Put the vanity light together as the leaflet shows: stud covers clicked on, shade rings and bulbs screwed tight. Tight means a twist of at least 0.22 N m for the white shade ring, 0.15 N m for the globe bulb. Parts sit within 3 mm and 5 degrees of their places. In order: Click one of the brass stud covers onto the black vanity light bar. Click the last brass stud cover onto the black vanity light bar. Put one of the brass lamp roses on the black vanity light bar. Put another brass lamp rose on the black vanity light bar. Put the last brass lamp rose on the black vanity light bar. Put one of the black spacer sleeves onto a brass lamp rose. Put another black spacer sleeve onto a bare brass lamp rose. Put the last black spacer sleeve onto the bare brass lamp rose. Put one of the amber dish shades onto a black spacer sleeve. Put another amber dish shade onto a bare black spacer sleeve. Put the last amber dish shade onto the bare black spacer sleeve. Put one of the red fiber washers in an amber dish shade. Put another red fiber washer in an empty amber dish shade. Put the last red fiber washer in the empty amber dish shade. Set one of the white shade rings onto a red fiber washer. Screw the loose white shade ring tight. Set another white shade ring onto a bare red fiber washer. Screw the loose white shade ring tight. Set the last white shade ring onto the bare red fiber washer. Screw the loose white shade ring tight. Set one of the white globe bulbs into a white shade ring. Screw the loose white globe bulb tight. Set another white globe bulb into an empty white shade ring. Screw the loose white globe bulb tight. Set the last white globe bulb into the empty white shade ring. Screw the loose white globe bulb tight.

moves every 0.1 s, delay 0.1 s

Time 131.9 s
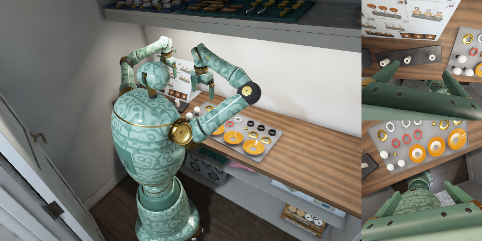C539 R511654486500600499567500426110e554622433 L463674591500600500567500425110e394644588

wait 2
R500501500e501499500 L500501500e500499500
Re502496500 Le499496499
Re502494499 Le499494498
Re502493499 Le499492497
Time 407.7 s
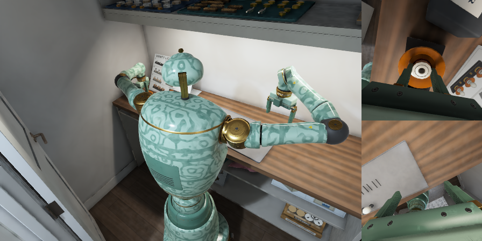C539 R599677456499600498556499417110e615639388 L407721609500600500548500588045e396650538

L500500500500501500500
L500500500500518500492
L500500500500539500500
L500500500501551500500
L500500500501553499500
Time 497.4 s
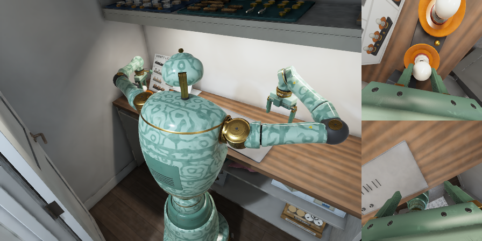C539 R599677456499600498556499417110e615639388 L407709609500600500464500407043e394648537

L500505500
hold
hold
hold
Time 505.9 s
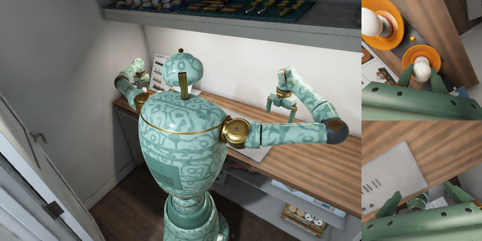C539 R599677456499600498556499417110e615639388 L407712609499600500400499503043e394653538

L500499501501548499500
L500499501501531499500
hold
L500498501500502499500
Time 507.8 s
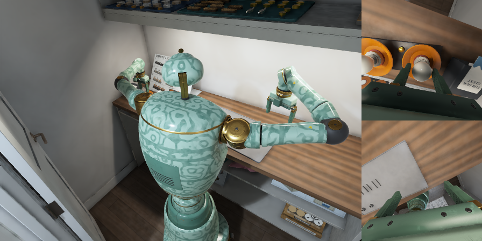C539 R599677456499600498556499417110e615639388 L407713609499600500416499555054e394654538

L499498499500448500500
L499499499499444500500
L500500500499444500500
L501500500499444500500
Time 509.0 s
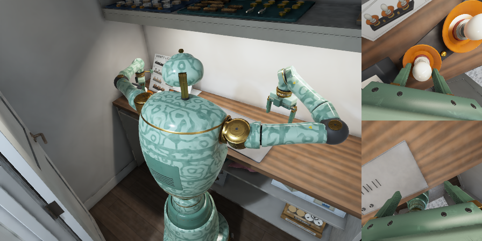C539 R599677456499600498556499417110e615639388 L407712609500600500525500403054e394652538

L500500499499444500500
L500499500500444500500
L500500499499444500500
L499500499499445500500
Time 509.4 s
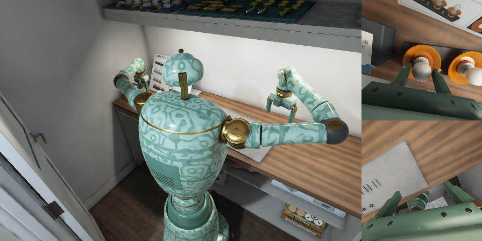C539 R599677456499600498556499417110e615639388 L407712609500600500589500454054e394650538

L500500500499445500500
L500499500499444500500
L500499499499444500500e500494499
L500499499499444501500
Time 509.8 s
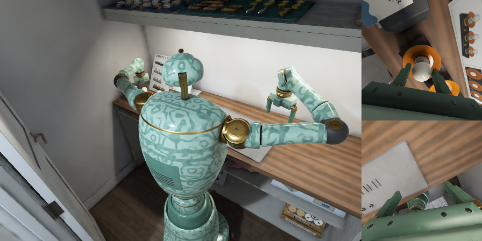C539 R599677456499600498556499417110e615639388 L407712609500600500594500534054e394650538

L500499500499444500500
L500500500499445500500
L500500500500445500500
L500500499500444501500
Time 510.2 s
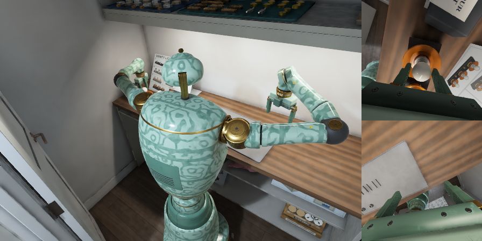C539 R599677456499600498556499417110e615639388 L407712609500600500539500592054e395648538

L499499499499444501500
L500499500499445500500e502496502
L500500500500459500500
L500500499500481500500
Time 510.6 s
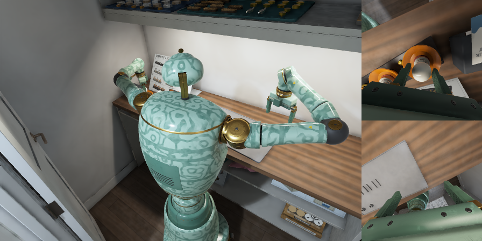C539 R599677456499600498556499417110e615639388 L407712609500600500461500592054e395647538

hold
L500499500500500500484
hold
hold
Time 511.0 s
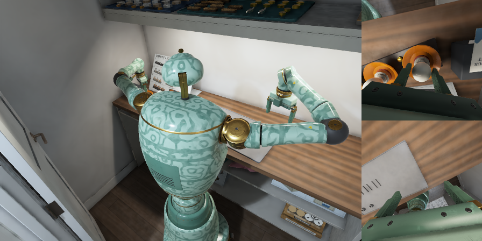C539 R599677456499600498556499417110e615639388 L407712609500600500452500588044e395647538

hold
hold
L500500499500514500494
L500500500501537500500
L500500500501551499500
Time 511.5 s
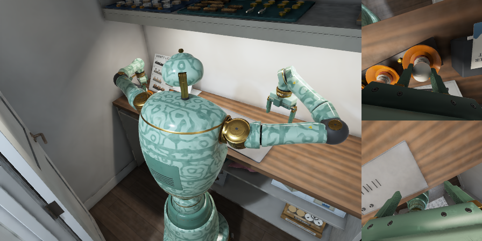C539 R599677456499600498556499417110e615639388 L407712609500600500467500594043e395647538

L500500500501555499500
L500500500501556499500e500500500
L500500500502556500500
L500499500502556499500
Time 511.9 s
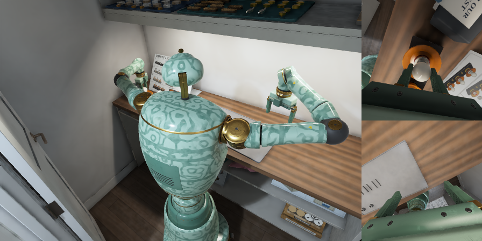C539 R599677456499600498556499417110e615639388 L407712609500600499546501589043e395648538

L500499499502556499500
L500499499502555498500
L500499499501556498500
L500499499501556498500
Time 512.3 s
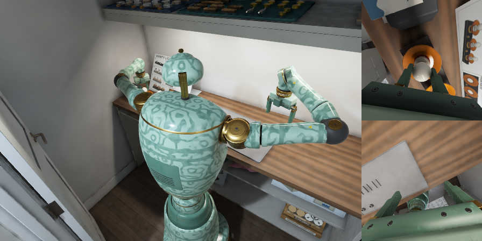C539 R599677456499600498556499417110e615639388 L407713609499600499596502527043e395650538

L500499499501556498500e498500499
L500499499501555498500
L500499499500556498500
L500499499500556498500
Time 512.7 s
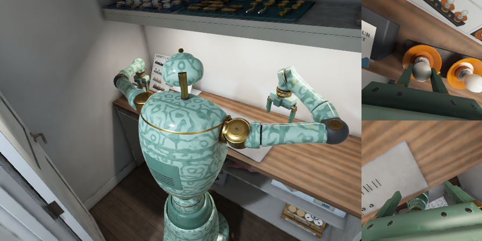C539 R599677456499600498556499417110e615639388 L407713609499600501585501447043e394650538

L500499499500555499500
L499499499500556499500
L499499499500556499500
L499499500500556500500e502500502
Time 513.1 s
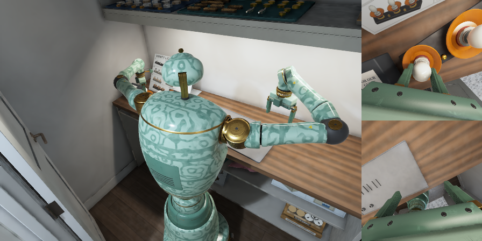C539 R599677456499600498556499417110e615639388 L407713609500600501528501404043e394652537

L499499500500556500500
L499499500501555500500
L499499500501556500500
L499499500501556500500
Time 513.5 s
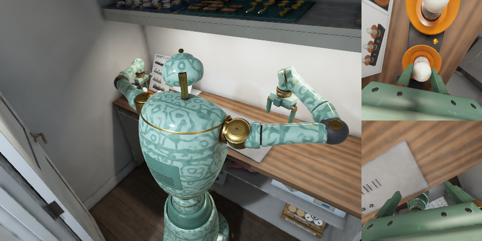C539 R599677456499600498556499417110e615639388 L407713609500600500440500420043e394653537

L500499500501556500500e500499500
L500499500501556499500
L500499500502555499500
L500499500502555499500
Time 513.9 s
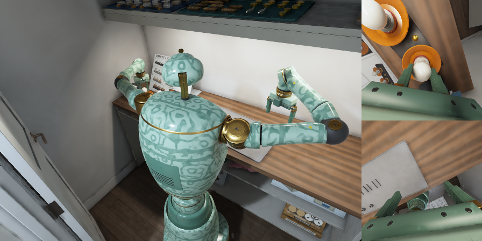C539 R599677456499600498556499417110e615639388 L407713609499600499400499491043e394653538

L500499500501556499500
L500499500500542499500
L500498500500520499500
hold
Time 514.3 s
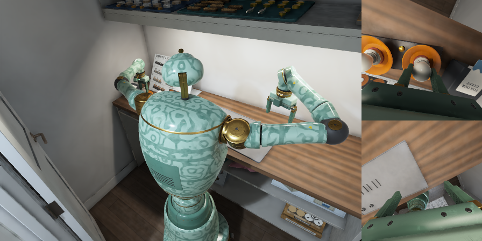C539 R599677456499600498556499417110e615639388 L407713609499600500417499555043e394654537

hold
L500499500500500500500
hold
hold
hold
L500500500500500500500
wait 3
L500500500500500500510
hold
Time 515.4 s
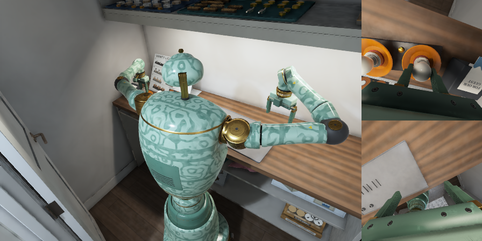C539 R599677456499600498556499417110e615639388 L407713609499600500418499557043e394654538

hold
hold
L500499499500499500500
L500499499500483499500
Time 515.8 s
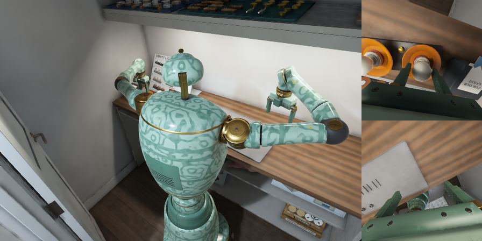C539 R599677456499600498556499417110e615639388 L407713609499600500418499557053e394655538

L500498500500461499500
L499498500500448499500
L500499500500445500500
L500500499499445500500
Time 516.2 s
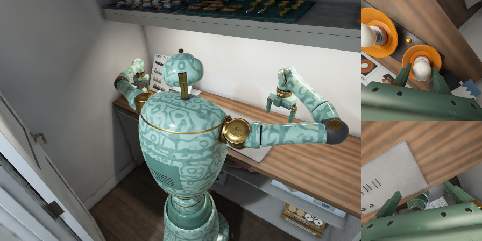C539 R599677456499600498556499417110e615639388 L407713609500600500400500502053e394654537

L500500500499446500500
L500499500499445500500
L500499499499445500500e500495500
L500500499499445500500
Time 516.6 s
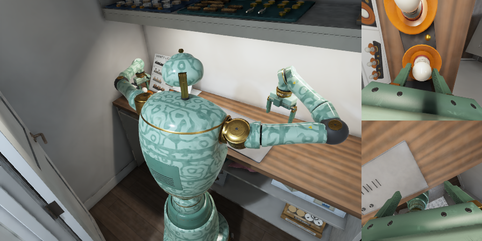C539 R599677456499600498556499417110e615639388 L407713609500600500423500437053e394654537

L500499499499445501500
L500500500499445501500
L500500500500445500500
L499499500500445500500
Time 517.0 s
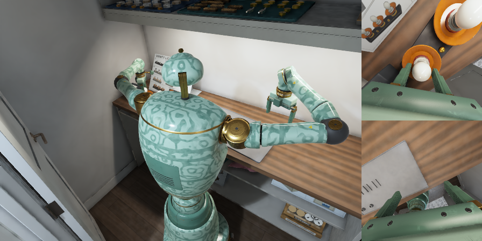C539 R599677456499600498556499417110e615639388 L407713609500600500503500400053e394653538

L499499499499446500500
L500500499499446500500e501496502
L500500499499445500500
L500499500499445500500
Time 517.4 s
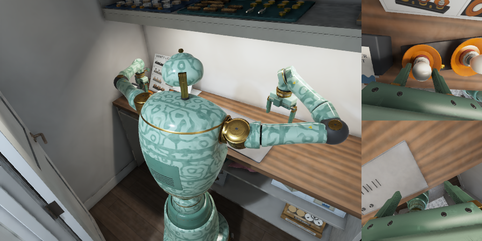C539 R599677456499600498556499417110e615639388 L407713609500600500575500434053e394652537

L500499500499445500500
L500499500499445500500
L500500499499445500500
L500500499500445500500e499494500
